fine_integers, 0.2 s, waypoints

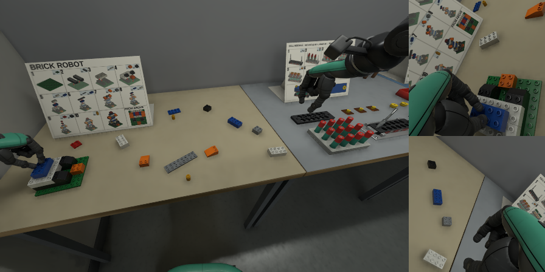R 487 -308 243, 0 -1 -100, 100 10 0, 15, tips 15 25 125, 15 68 125, 6 44 75, -10 40 67, -22 39 60. L 425 509 86, 0 0 -100, -85 52 0, 0, tips 15 -37 124, 16 -57 125, 6 -43 74, -10 -40 66, -22 -39 59. Base. Head -2 40. Camera 122 -4 486, 71 -3 -70, -4 -100 0
48707,-30811,24285,21079,23238,-52,1546,1473,2524,12470,1470,6786,12518,640,4354,7468,-1002,4017,6656,-2168,3920,5995,42540,50928,8577,15360,-27397,70,0,1520,-3691,12429,1635,-5740,12511,642,-4348,7421,-988,-4013,6604,-2159,-3925,5926,0,0,0,-369,6943

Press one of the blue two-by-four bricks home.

48825,-30709,24249,21080,23240,-79,1574,1443,2500,12469,1444,6795,12515,554,4343,7413,-1009,4002,6689,-2148,3923,6003,42544,50923,7353,15360,-27397,69,61,1493,-3543,12471,1617,-5861,12547,644,-4343,7386,-993,-4051,6627,-2139,-3926,5930,2,-3,-1,-369,6943
